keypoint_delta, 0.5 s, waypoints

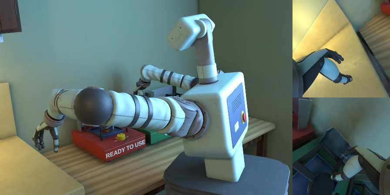R -58 566 1821, 10 99 -9, -62 14 77, 49, tips 12 8 105, 20 70 105, 5 70 105. L -350 472 1050, 0 100 -1, 89 0 -45, 50, tips 13 -8 104, 20 -71 105, 6 -71 106. Base. Camera 724, -1 28 96, 100 4 0

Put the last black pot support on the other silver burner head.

R503433457514502501480501514t500493499i500509500m500509500 L500500499497499503505499499t500500500i500500500m500500500 B500500500
